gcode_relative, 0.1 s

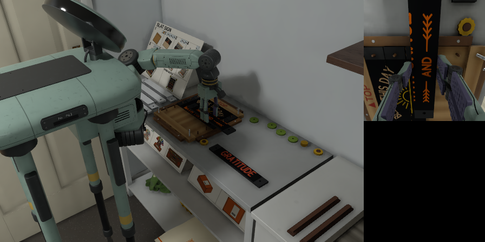R 591 -22 69, 0 0 -100, -100 1 0, 44. Base. Camera -186 -972 848, 46 70 -55, 81 -58 -5

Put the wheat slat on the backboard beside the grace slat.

G91 G1 X-5.4 Y21.1 Z-1.3 A-0.2 B-0.1 C0.2 S38.4
